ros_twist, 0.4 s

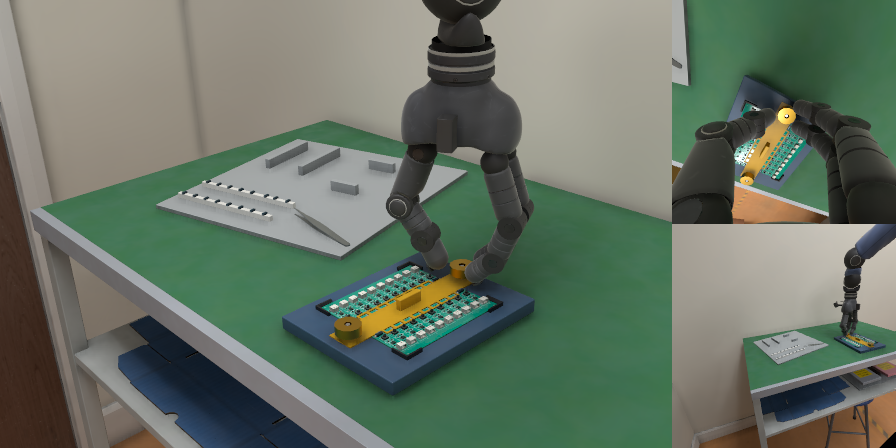R 834 -249 825, -1 0 -100, 59 -81 0, 22, tips 0 -23 177, 15 21 178, -15 22 178. Camera 390 -819 1189, 43 80 -41, 87 -50 -5

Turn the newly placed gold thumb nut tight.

twist: {linear: {x: 0.001, y: 0.000, z: -0.001}, angular: {x: 0.01, y: 0.00, z: -0.06}}
gripper: {position: 0.008}
thumb: {thumb_x: 0.000, thumb_y: 0.012, thumb_z: 0.000}
index: {index_x: 0.000, index_y: 0.000, index_z: 0.000}
middle: {middle_x: 0.000, middle_y: 0.000, middle_z: 0.001}
